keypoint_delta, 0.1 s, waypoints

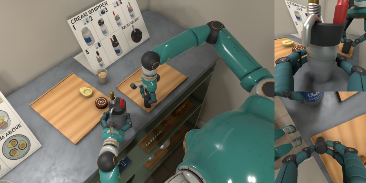R 44 896 681, -1 100 0, -43 0 90, 25, tips 0 -21 145, 12 22 146, -12 21 146. L -90 908 596, 10 19 98, 99 0 -10, 65, tips 0 44 145, 12 -38 146, -12 -38 146. Base. Camera 963, 0 78 63, 100 1 0

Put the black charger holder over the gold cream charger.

R500476500494500513507500487t500504499i500495499m500497499 L500500500486500501515500499t500472495i500522495m500523495 B500500500
